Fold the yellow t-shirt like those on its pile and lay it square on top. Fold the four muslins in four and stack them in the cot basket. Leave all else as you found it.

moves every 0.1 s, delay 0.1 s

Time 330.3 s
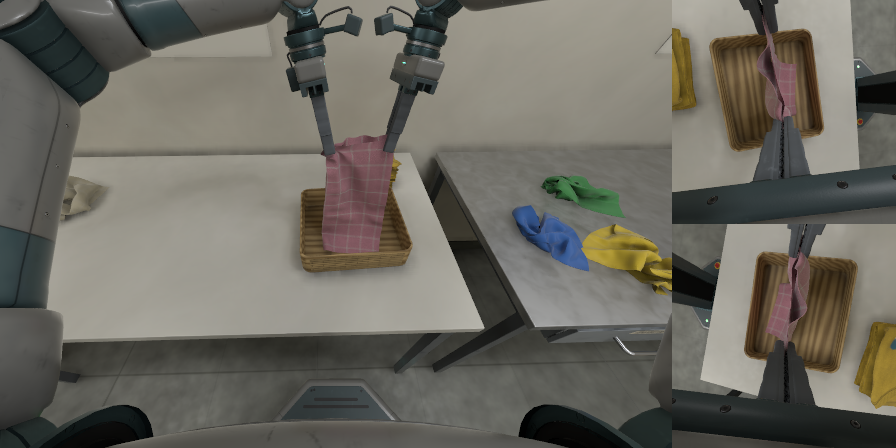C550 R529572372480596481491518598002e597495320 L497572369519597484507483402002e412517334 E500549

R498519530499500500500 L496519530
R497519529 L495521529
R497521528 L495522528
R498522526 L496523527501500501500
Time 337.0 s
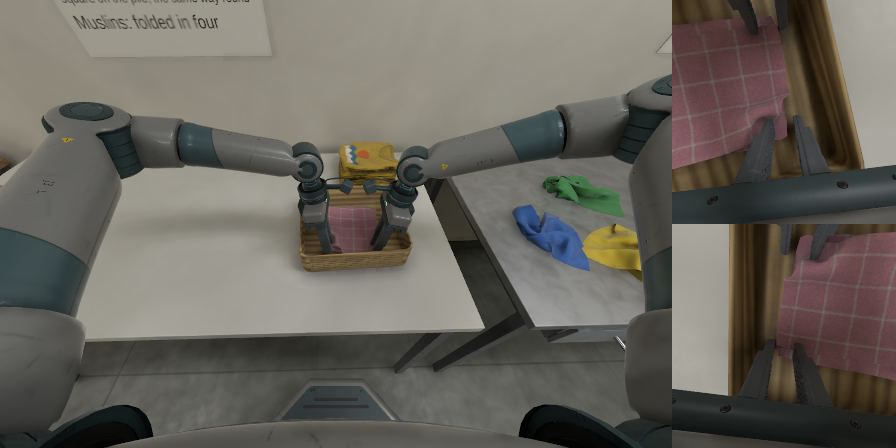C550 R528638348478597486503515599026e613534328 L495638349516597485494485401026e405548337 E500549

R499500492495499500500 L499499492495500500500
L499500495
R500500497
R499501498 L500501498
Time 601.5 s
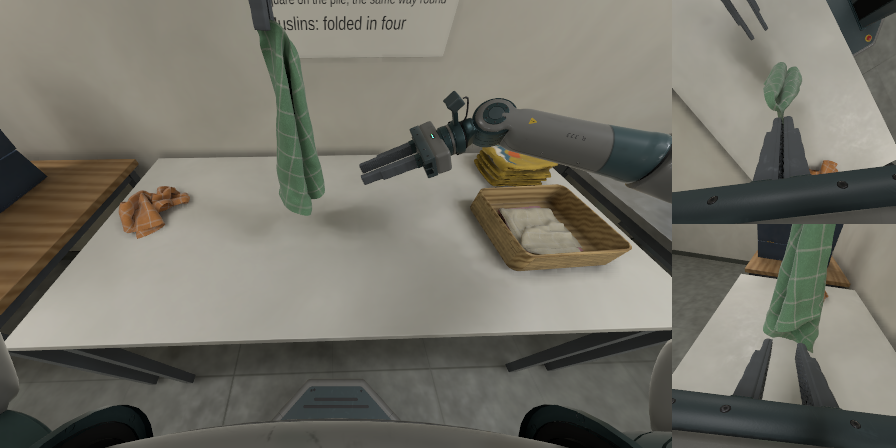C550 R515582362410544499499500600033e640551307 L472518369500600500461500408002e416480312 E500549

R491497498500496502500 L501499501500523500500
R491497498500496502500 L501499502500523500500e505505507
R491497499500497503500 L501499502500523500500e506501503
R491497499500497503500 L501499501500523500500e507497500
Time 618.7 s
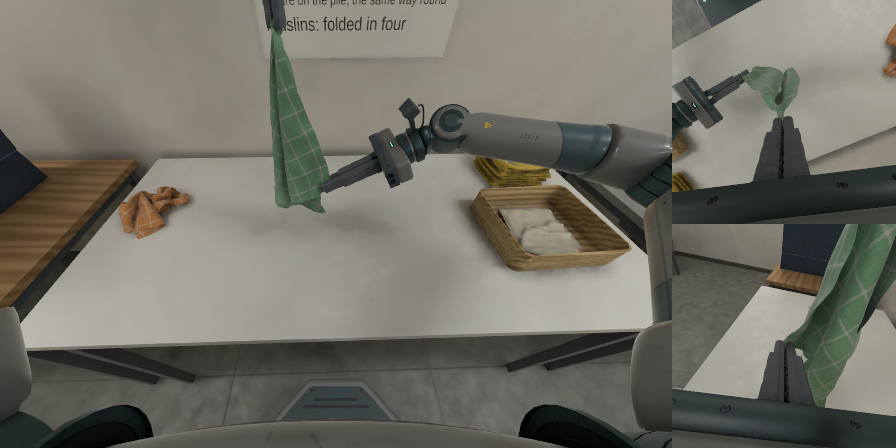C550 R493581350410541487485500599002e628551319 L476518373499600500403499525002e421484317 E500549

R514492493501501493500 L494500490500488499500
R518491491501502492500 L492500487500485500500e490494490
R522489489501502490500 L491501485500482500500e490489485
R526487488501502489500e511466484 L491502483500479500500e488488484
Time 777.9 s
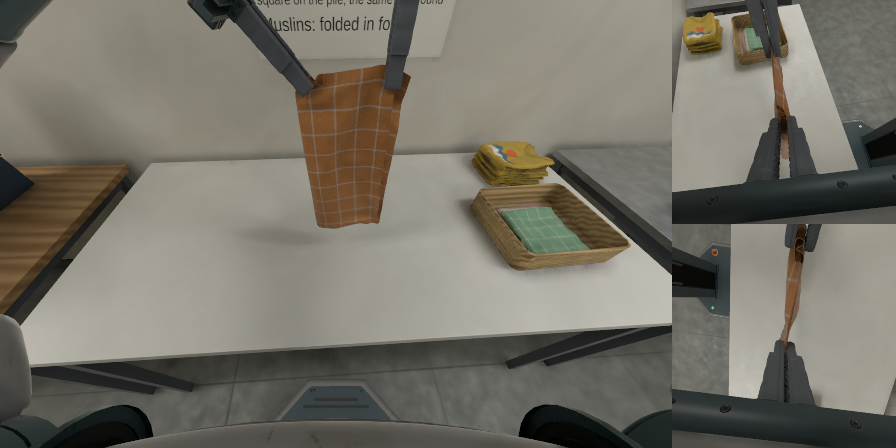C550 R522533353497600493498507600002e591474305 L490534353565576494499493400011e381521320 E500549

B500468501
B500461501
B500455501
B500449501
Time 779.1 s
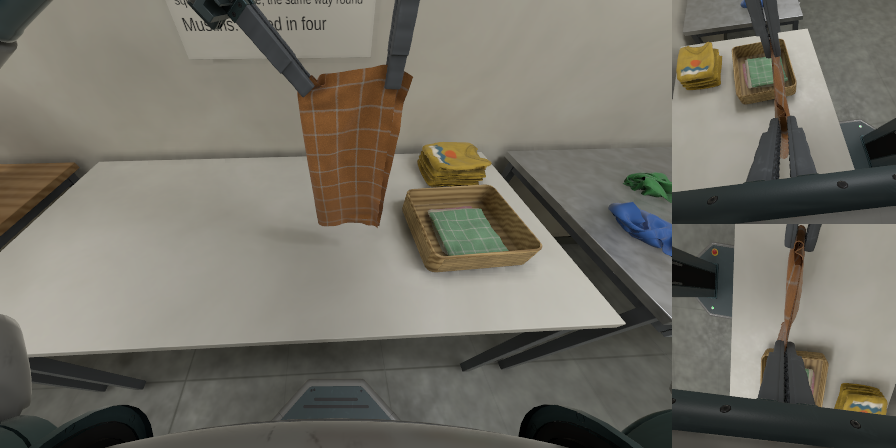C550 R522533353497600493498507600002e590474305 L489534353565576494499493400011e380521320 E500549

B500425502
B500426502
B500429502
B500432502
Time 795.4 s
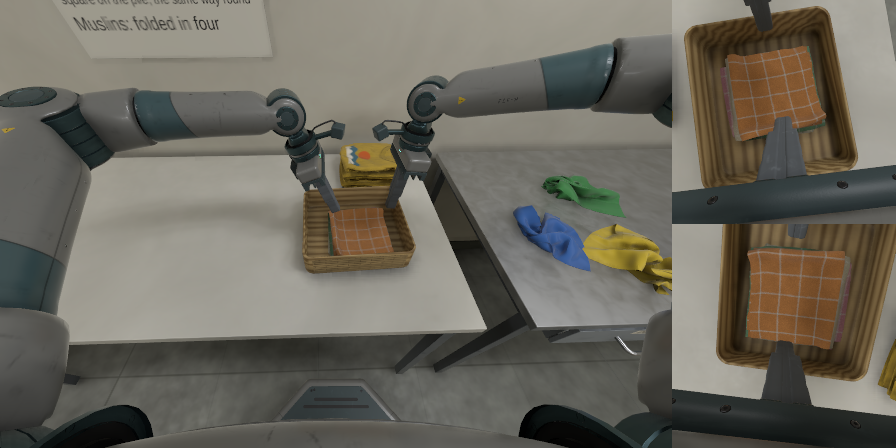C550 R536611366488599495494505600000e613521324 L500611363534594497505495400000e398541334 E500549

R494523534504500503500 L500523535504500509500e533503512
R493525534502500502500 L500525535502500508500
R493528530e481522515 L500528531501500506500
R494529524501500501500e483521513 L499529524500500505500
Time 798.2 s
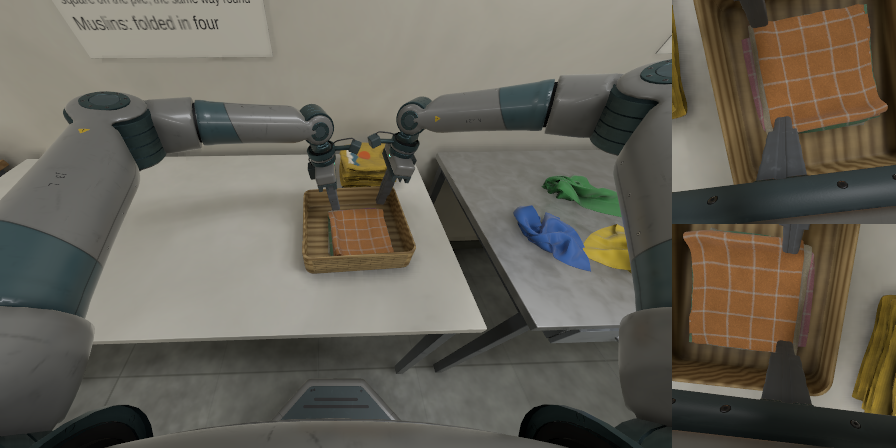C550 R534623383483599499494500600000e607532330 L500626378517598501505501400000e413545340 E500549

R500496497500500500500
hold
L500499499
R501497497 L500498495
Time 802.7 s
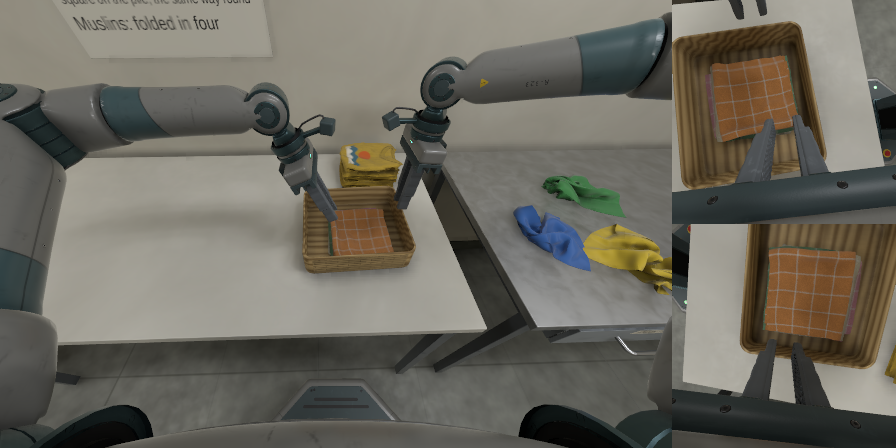C550 R541601358490599493494507600031e618515319 L498603350540591494504492400031e389539330 E500549

R509473484502501499500 L472474488502501508500
R510472484502501499524 L470473487502501509524
R510471483502501499500 L469472488502501509500
R510471484502501499523 L469472488502501509523
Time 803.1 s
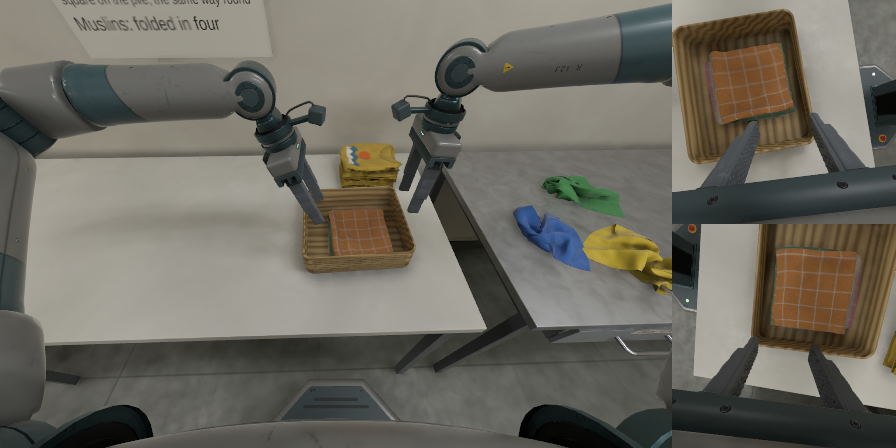C550 R544593353491599495495504600078e622510314 L489595347533594496503495400078e385531326 E500549

R509471483502501499500e509484483 L469472488502501509500
R510471483502501499520 L470473487502501509520
R509473484502501499500 L471474488502501509500e491476486
R509475486502501499506 L473476489502501508507
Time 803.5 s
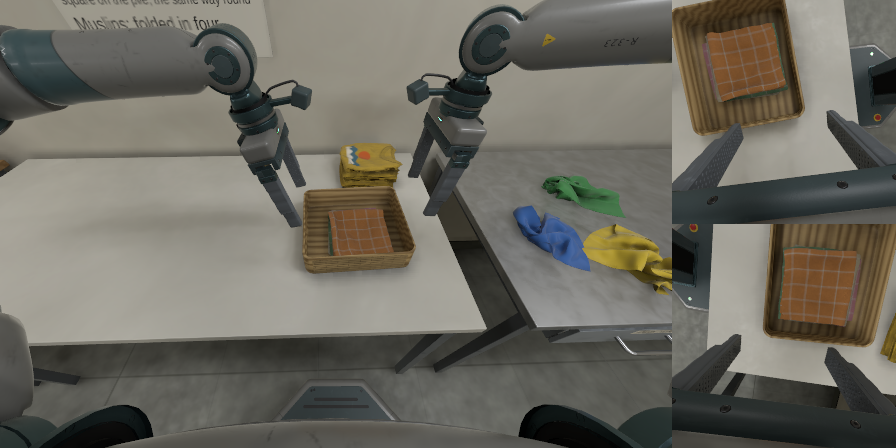C550 R547585349492600498496502600116e626505307 L480587343524597498503497400116e381523322 E500549

R507481489501501499500 L479481491501501506500
R505486492 L486487494500500504500
L492493497500500503500
hold
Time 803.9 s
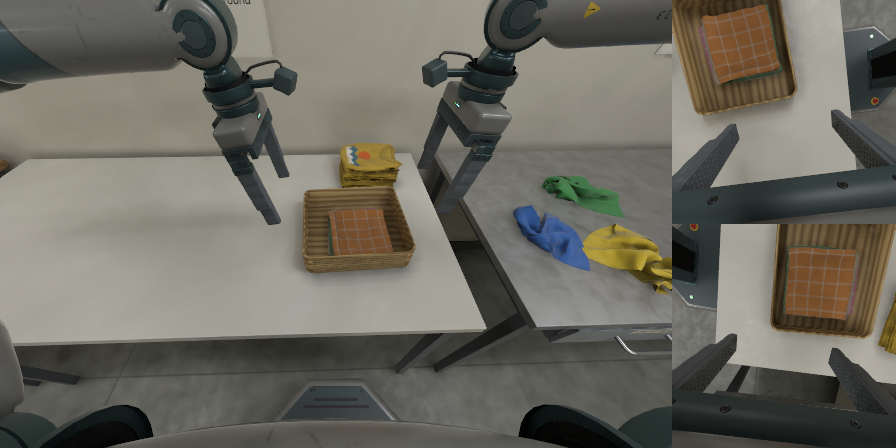C550 R550577344493600500498500600128e628502303 L471579340515599500502500400128e379517318 E500549

hold
L500499498500500500500
hold
hold
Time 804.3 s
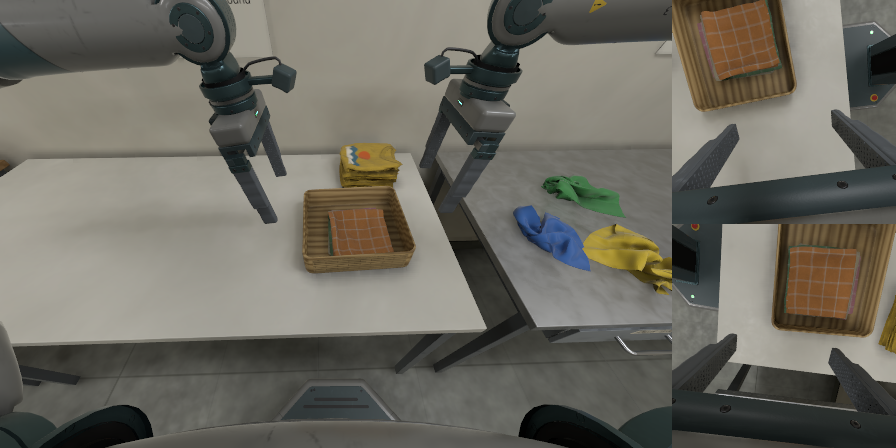C550 R550576344493600500498500600128e629502302 L470579340514599500502500400128e379516317 E500549

hold
R499499499
hold
hold
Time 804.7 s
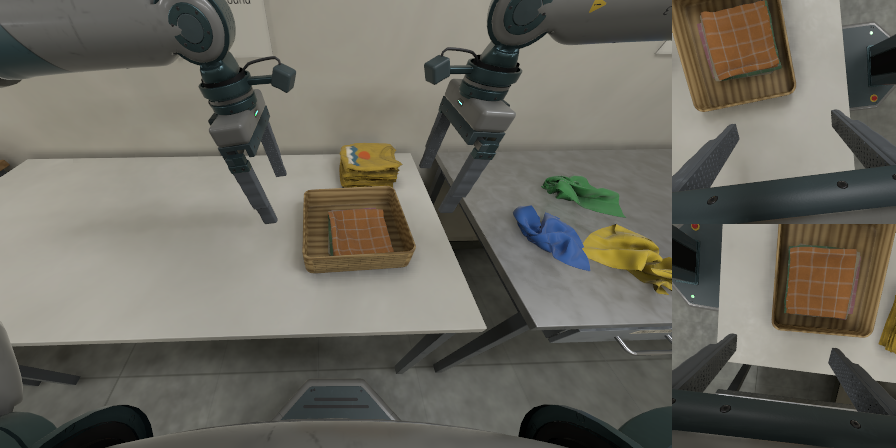C550 R550576344493600500498500600128e629502302 L470579340514599500502500400128e379516317 E500549

R499499499
hold
hold
hold
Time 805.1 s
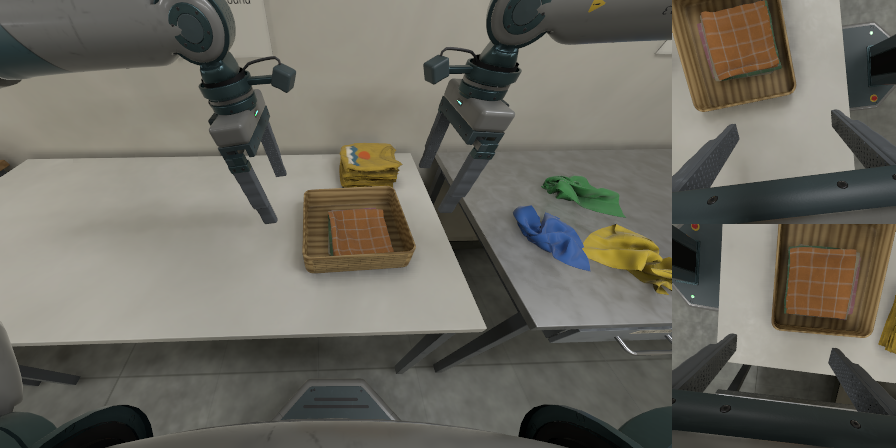C550 R550576344493600500498500600128e628502302 L470579340514599500502500400128e379516317 E500549

done
